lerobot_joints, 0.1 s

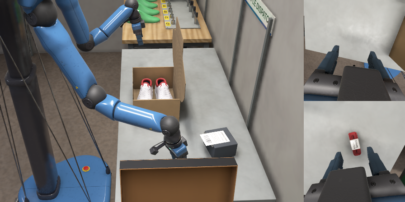R joints 26 25 64 13 -80 -55, 584 -406 78, 24 13 -96, 47 -88 0, 60. L joints 31 8 115 0 -109 -31, 444 437 222, 20 13 -97, 1 -99 -13, 72. Torso joints 786. Base. Camera 408 -1440 1137, 5 81 -59, 100 -5 1
{"right_j1.pos": 25.9, "right_j2.pos": 24.6, "right_j3.pos": 64.4, "right_j4.pos": 12.9, "right_j5.pos": -79.9, "right_j6.pos": -55.4, "right_grip.pos": 64, "left_j1.pos": 31.2, "left_j2.pos": 8.1, "left_j3.pos": 115.2, "left_j4.pos": -0.2, "left_j5.pos": -109.4, "left_j6.pos": -31.4, "left_grip.pos": 76, "t1.pos": 785.7, "forward.pos": 0.0, "left.pos": 0.0, "turn_left.pos": 0.0}

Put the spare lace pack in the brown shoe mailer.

{"right_j1.pos": 25.3, "right_j2.pos": 27.8, "right_j3.pos": 53.8, "right_j4.pos": 13.6, "right_j5.pos": -72.9, "right_j6.pos": -58.7, "right_grip.pos": 64, "left_j1.pos": 31.2, "left_j2.pos": 8.1, "left_j3.pos": 115.2, "left_j4.pos": -0.2, "left_j5.pos": -109.4, "left_j6.pos": -31.4, "left_grip.pos": 76, "t1.pos": 785.7, "forward.pos": 0.0, "left.pos": 0.0, "turn_left.pos": 0.0}
